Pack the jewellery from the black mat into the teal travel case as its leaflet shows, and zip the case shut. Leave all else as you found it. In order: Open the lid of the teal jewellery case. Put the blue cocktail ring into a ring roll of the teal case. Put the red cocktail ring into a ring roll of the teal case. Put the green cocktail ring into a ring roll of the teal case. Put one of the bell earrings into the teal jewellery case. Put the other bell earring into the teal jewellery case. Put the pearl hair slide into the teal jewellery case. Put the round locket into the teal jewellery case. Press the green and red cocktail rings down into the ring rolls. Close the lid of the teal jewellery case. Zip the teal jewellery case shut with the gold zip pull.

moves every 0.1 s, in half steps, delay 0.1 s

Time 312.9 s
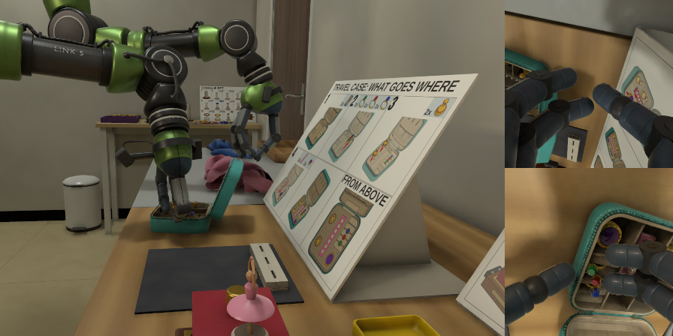C511 R470554403500598517463484592021t500481630i512520631m488518630e390477370 L498535445487595471597519518005t500512645i512482647m488498643e398478468

R513488519484544504500 L379542488478498483500
R515490520483548506500 L391544484480498485500
R513494519483544506500 L416546477484498488500
R510498513487534506500 L442548471489498491500
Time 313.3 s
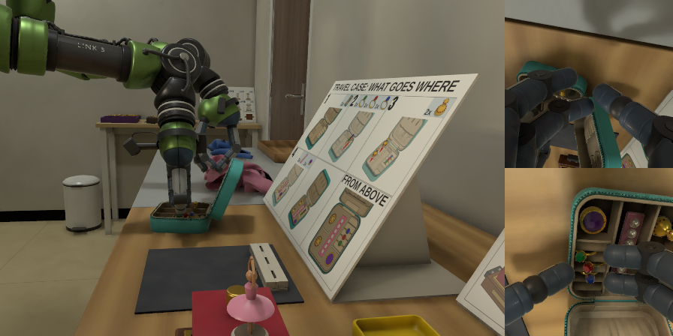C511 R472552406501600508488492599020t500481630i512519631m488518630e399474377 L478542443497591459598511517005t500512645i512482647m488498643e375480470

R505500507492522503500 L467548464
R503502504 L485548462
R498502500498504500500 L495540462
L497534466
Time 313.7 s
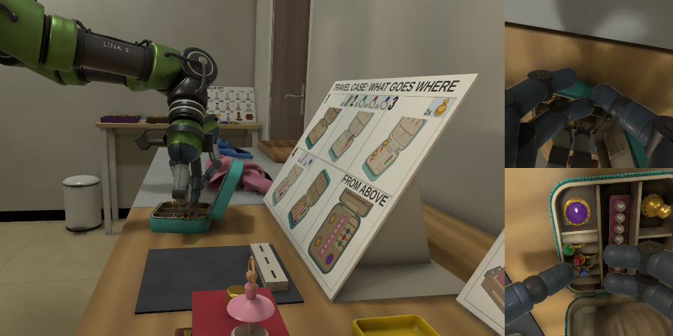C511 R474553408500600504500496600020t500481630i512519631m488518630e403472380 L473550438499590456598509518005t500512645i512482647m488498643e372480470

L498524472
L497516478
L498508484
L498504488
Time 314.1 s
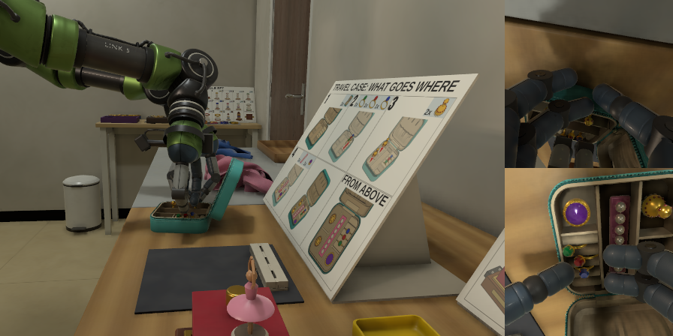C511 R474553408500600503501497600020t500481630i512519631m488518630e403471380 L473555433499590456598510518005t500512645i512482647m488498643e374480470

hold
L499500496
hold
hold
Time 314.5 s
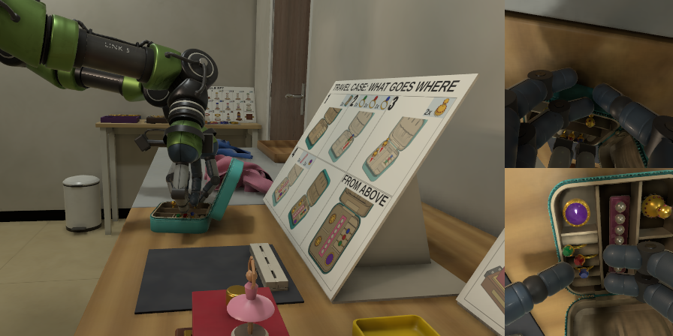C511 R474553408500600503501497600020t500481630i512519631m488518630e403471380 L473555432499590456598509518005t500512645i512482647m488498643e374480470

hold
hold
hold
hold
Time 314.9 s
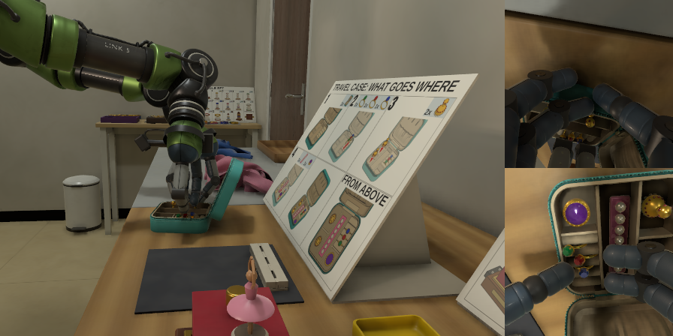C511 R474553408500600503501497600020t500481630i512519631m488518630e403471380 L473555432499590456598509518005t500512645i512482647m488498643e374480470

hold
hold
hold
hold
